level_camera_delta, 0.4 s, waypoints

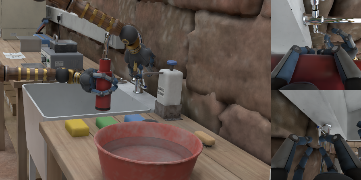R 72 393 1886, 31 68 66, -65 -36 67, 41, tips 0 -30 178, 31 -3 179, 0 31 179, -31 0 179. L -69 470 1867, 96 6 -26, 22 -70 68, 16, tips 0 18 171, 19 1 171, -1 -18 171, -17 0 171. Camera 1387, 2 25 97, 100 -7 0

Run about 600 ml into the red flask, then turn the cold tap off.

R519491508499501500501t500500501i500505500m500500500r501499500 L501498499500500502485t498488494i487488494m517514493r511513494
